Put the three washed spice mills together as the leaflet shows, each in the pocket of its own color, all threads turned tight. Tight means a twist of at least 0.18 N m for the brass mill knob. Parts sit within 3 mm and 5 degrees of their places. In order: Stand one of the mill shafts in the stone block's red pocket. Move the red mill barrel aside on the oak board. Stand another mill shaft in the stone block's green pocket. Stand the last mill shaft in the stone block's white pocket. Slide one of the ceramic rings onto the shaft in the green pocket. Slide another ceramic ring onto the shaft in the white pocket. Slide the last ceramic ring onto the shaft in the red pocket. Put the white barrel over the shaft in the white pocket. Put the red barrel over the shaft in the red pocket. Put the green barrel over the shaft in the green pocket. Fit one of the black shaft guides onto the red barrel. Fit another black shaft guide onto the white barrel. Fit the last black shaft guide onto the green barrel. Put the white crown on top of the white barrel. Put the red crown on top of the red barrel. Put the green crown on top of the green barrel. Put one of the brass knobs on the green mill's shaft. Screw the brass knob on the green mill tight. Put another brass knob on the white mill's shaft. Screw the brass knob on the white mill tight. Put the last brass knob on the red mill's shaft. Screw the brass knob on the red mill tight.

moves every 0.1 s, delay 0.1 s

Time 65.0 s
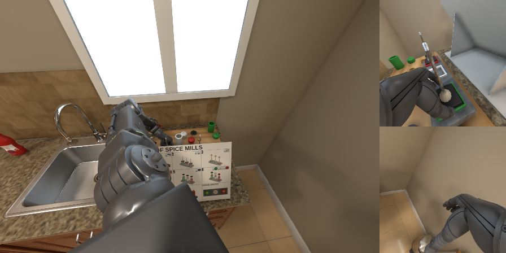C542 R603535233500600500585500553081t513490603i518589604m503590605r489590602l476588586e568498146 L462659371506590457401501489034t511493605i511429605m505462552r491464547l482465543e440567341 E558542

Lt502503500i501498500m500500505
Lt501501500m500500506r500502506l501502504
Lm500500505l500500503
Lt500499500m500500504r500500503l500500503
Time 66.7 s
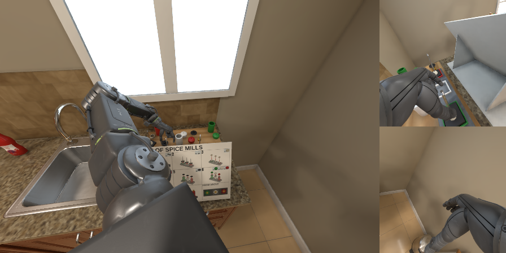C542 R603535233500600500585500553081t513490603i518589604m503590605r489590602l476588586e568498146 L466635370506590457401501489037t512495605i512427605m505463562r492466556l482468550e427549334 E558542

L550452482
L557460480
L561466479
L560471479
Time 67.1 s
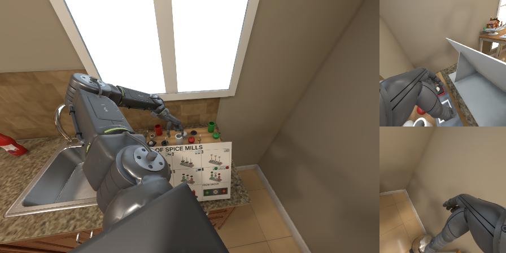C542 R603535233500600500585500553081t513490603i518589604m503590605r489590602l476588586e568498146 L480619366505590457401501489037t512495605i512427605m505463562r492466556l482468550e423542330 E558542

L557475480
L546480483e506505506
L533485487
L520490491
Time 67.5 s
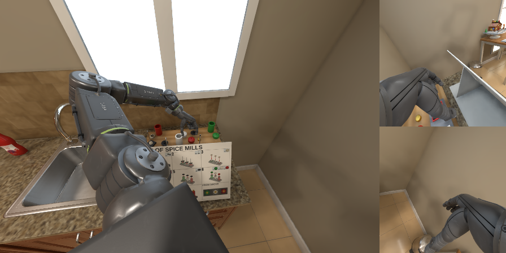C542 R603535233500600500585500553081t513490603i518589604m503590605r489590602l476588586e568498146 L498610360505590457401501490037t512495605i512427605m505463562r492466556l482468550e425541331 E558542

hold
hold
hold
hold
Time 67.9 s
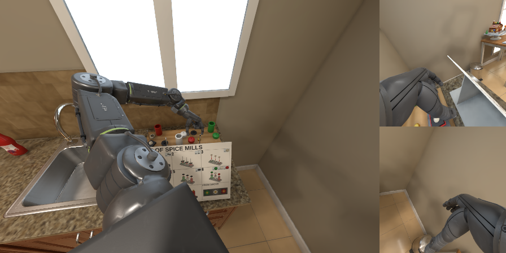C542 R603535233500600500585500553081t513490603i518589604m503590605r489590602l476588586e568498146 L503608358506590457401501489037t512495605i512427605m505463562r492466556l482468550e425542332 E558542

L501499499
L507495500502500497500
L518488502504500491500e504499503
L533478505508500484500e507498505
L548468508512499477500e508499506
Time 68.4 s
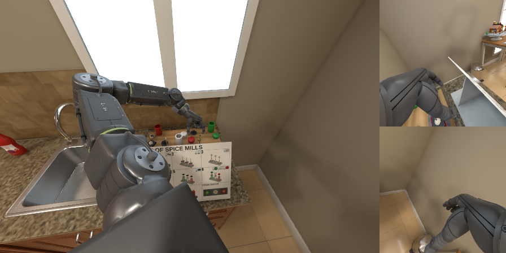C542 R603535233500600500585500553081t513490603i518589604m503590605r489590602l476588586e568498146 L505607358508590458401504489037t512495605i512427605m505463562r492466556l482468550e426542332 E558542

L561457511516498471500e511499508
L570447513519495466500e514500510
L574439516522490464500e516500511
L572434520522484465500e516503511
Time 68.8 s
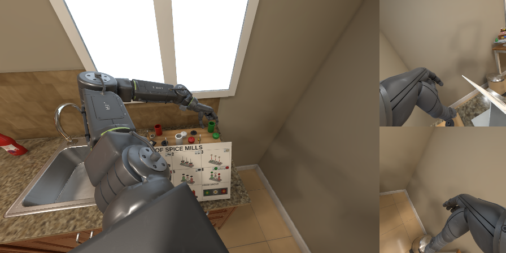C542 R603535233500600500585500553081t513490603i518589604m503590605r489590602l476588586e568498146 L523595362534590472406533491037t512495605i512427605m505463562r492466556l482468550e429542335 E558542

L565434524521479470500e516505511
L553440526519474477500e517508511
L540452526515471486500e515510510
L526468523510471497500e513514509
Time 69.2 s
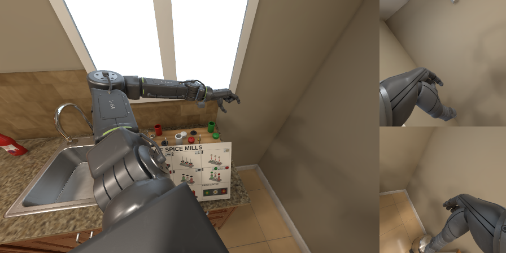C542 R603535233500600500585500553081t513490603i518589604m503590605r489590602l476588586e568498146 L546574371566575501425565487037t512495605i512427605m505463562r492466556l482468550e434542338 E558542

L512489517502473508500e510521508
Re501500500 L498515506492477518500e508528507
Re501500500 L485537490482485526500e504533504
Re502501501 L475548474476495530500e500535501
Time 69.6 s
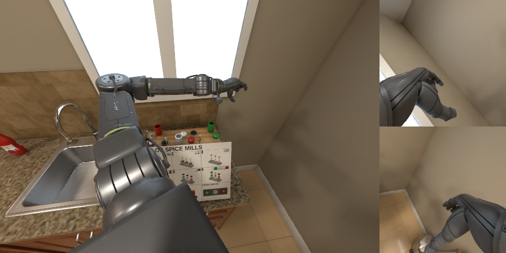C542 R603535233500600500585500553081t513490603i518589604m503590605r489590602l476588586e568498146 L552568378560576525431565469037t512495605i512427605m505463562r492466556l482468550e438546341 E558542

L468547459474505531500e497533498
L464541449475514530500e495528496
L463531445477520526500e494521495
L465520447480523521500e493514495
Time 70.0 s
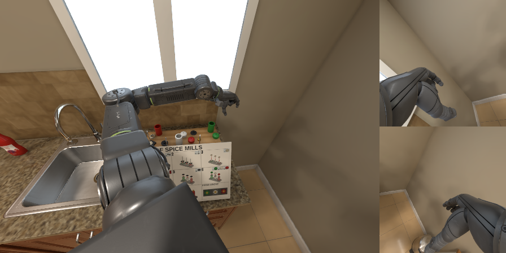C542 R603535233500600500585500553081t513490603i518589604m503590605r489590602l476588586e568498146 L543584368531595503416529455037t512495605i512427605m505463562r492466556l482468550e437559340 E558542

L468512453483522515500e494510495
L474506463487518511500e494505496
L482502475491513507500
L490500486
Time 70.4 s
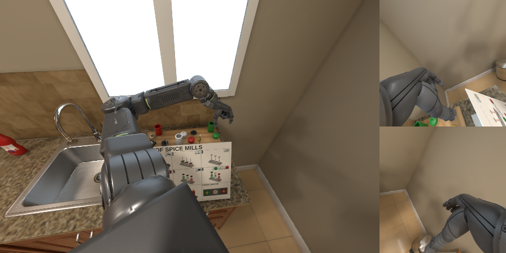C542 R603535233500600500585500553081t513490603i518589604m503590605r489590602l476588586e568498146 L533589352510597480404504473037t512495605i512427605m505463562r492466556l482468550e435564339 E558542

hold
hold
hold
L493502502500498500500t500501500i500498500
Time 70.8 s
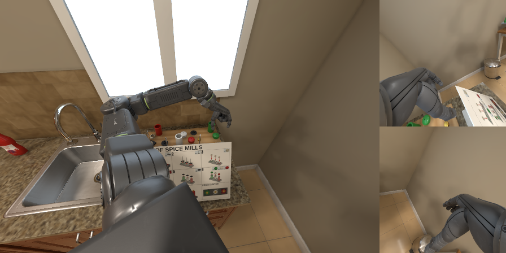C542 R603535233500600500585500553081t513490603i518589604m503590605r489590602l476588586e568498146 L530589349505597475402500479037t512495605i512427605m505463562r492466556l482468550e434564338 E558542

L484505505499496500500
L471511511499493500500e485535482
L459517516499490500500e477535474
L448521520499487500500e468528467
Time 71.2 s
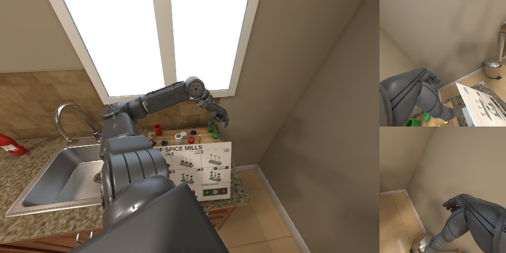C542 R603535233500600500585500553081t513490603i518589604m503590605r489590602l476588586e568498146 L526591351506596474403500476039t512496605i512425605m505463562r492466556l482468550e432570336 E558542

L440524523499485500500e463518462
L437525525499484500500e463513460
L435525526499484500500e468516459
L436525526499484500500e475518461
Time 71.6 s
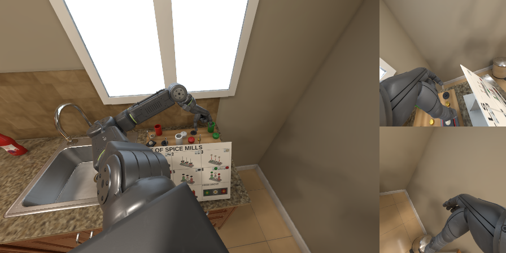C542 R603535233500600500585500553081t513490603i518589604m503590605r489590602l476588586e568498146 L510598358511596474408500462039t512496605i512425605m505463562r492466556l482468550e422578325 E558542

L436525526499484501500e480519463
L436526526499484501500e484516466
L436526526499484500500e487514469
L435526526499484500500
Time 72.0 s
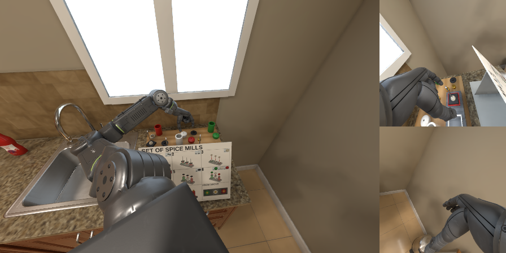C542 R603535233500600500585500553081t513490603i518589604m503590605r489590602l476588586e569498146 L490606366516595475416500446039t512496605i512425605m505463562r492466556l482468550e415584313 E558542

L436526525499484500500
L436526525499484500500
L436526525499484500500
L436526526499484500500
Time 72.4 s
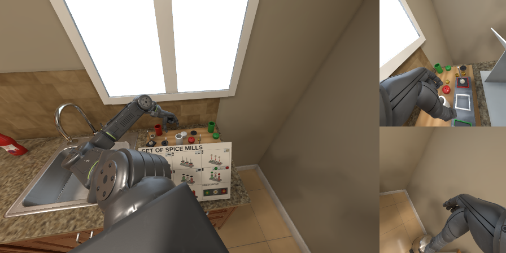C542 R603535233500600500585500553081t513490603i518589604m503590605r489590602l476588586e569499146 L470615375521595476426500433039t512496605i512425605m505463562r492466556l482468550e412588305 E558542

L436526526500483500500
L437525526500483500500
L437525525500484500500
L440524524500485500500
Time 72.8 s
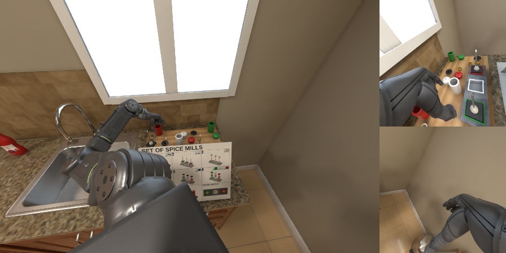C542 R603535233500600500585500553081t513490603i518589604m503590605r489590602l476588586e569498146 L450623383526594479439500421039t512496605i512425605m505463562r492466556l482468550e412590302 E558542

L446522522500486500500
L457518517500489500500
L469512512500491500500
L482507507
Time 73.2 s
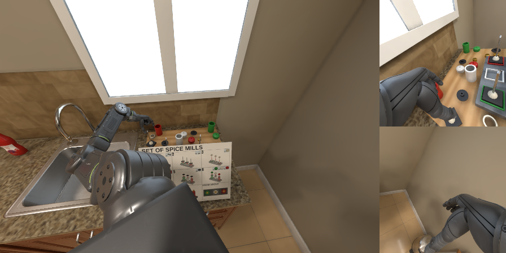C542 R603535233500600500585500553081t513490603i518589604m503590605r489590602l476588586e569498146 L433630391530594483452499412039t512496605i512425605m505463562r492466556l482468550e414590305 E558542

hold
hold
hold
hold
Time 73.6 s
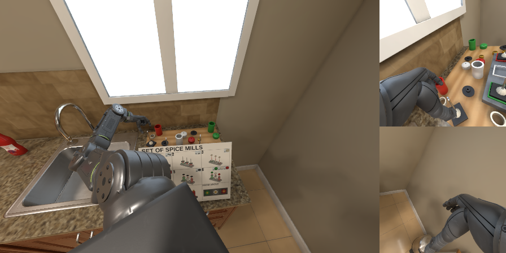C542 R604535233500600500585500553081t513490603i518589604m503590605r489590602l476588586e569499146 L428632393531594484456499410039t512496605i512425605m505463562r492466556l482468550e415590307 E558542

L500507500e500499501
L500516500
L500531500
L500544500
L500554499501500500500
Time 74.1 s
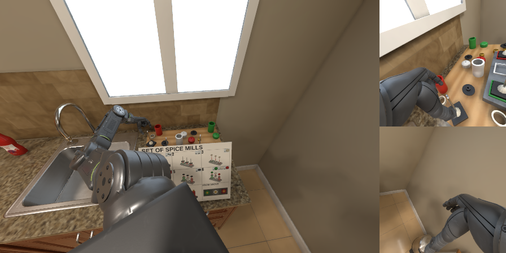C542 R603535233500600500585500553081t513490603i518589604m503590605r489590602l476588586e569498146 L428636393531594484456499410039t512496605i512425605m505463562r492466556l482468550e416590308 E558542

L500559499
L501558499
L501554499
L501543498
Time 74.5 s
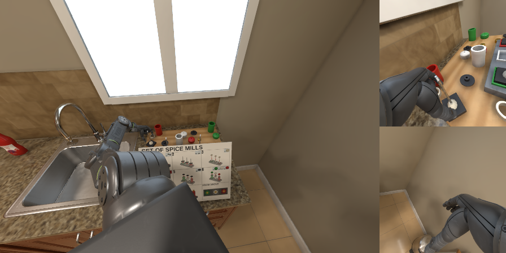C542 R603535233500600500585500553081t513490603i518589604m503590605r489590602l476588586e569498146 L428654393531594485456500410039t512496605i512425605m505463562r492466556l482468550e423596312 E558542

L500531498
L500517498
hold
hold
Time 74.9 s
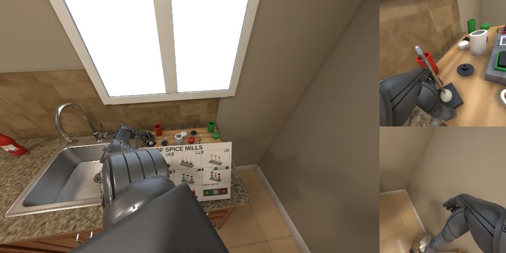C542 R603535233500600500585500553081t513490603i518589604m503590605r489590602l476588586e569498146 L428666393531594485456500410039t512496605i512425605m505463562r492466556l482468550e430597318 E558542

hold
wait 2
Lt500496500i500504500
hold
Li500504500
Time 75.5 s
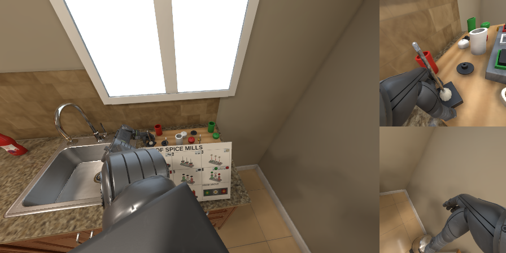C542 R603535233500600500585500553081t513490603i518589604m503590605r489590602l476588586e569498146 L428667393531594485456500410036t512494605i512427605m505463562r492466556l482468550e430597318 E558542

Lt500497500i500504500
Li500504500
Lt500502500i501500500
Lt501492500i501509500r500500499l500499499
Lt502482498i502518498m500500497r500500497l500500498
Lt502475496i502524495
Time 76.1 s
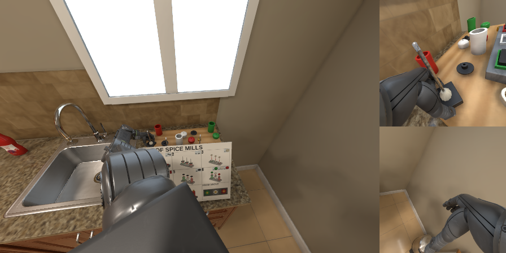C542 R603535233500600500585500553081t513490603i518589604m503590605r489590602l476588586e569498146 L428667393531594485456500410033t512492605i513430606m505463562r492466556l482467550e430597318 E558542

Ll501500498
Lt502475495i502525494m500500497r500500498l501500498
Lt502474495r500500498
Lm500500497r500500498l500500498
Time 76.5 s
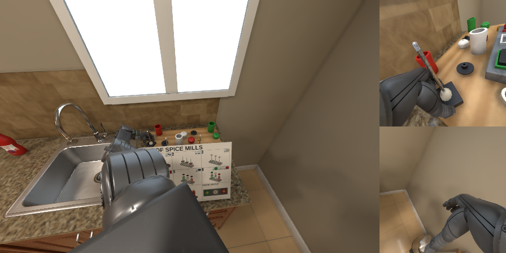C542 R603535233500600500585500553081t513490603i518589604m503590605r489590602l476588586e569498146 L428667393531594485456500410030t512491605i513432605m505463558r492466553l483467548e430597318 E558542

hold
Lm500500498r500500498l500500498
hold
Lm500500498r500500498l500499498
L500499499e497496501
Le494492502
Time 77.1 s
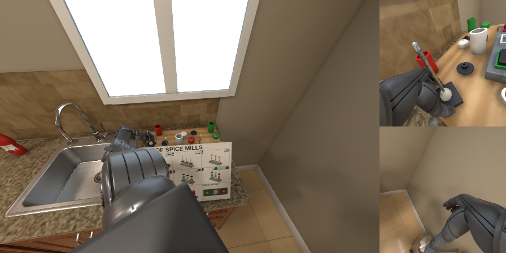C542 R603535233500600500585500553081t513490603i518589604m503590605r489590602l476588586e569498146 L428667393531594485456500410030t512491605i512432605m505463554r492466549l482467545e430597318 E558542

Lt501474495m500499499r500499499l500499499e492489503
Le492488503
Le492488503
hold
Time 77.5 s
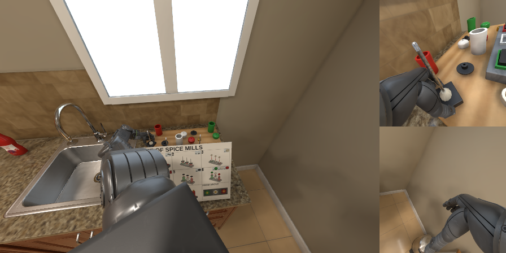C542 R603535233500600500585500553081t513490603i518589604m503590605r489590602l476588586e569498146 L428667393531594485456500410031t512491605i512432605m505462553r492466548l482466543e428595319 E558542

Lr499499499
hold
hold
hold
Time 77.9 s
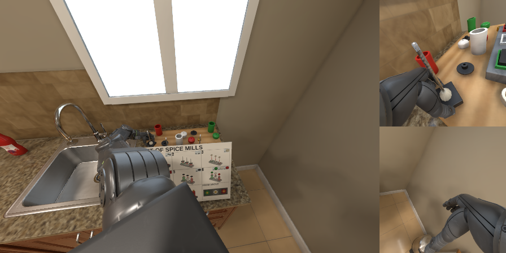C542 R603535233500600500585500553081t513490603i518589604m503590605r489590602l476588586e569498146 L428667393531594485456500410031t512491605i512432605m505462553r491465547l482465543e427593320 E558542

L500492498500501500500
L500483499500503500500e486488496
L502468500500507500500
L508456501500511500500
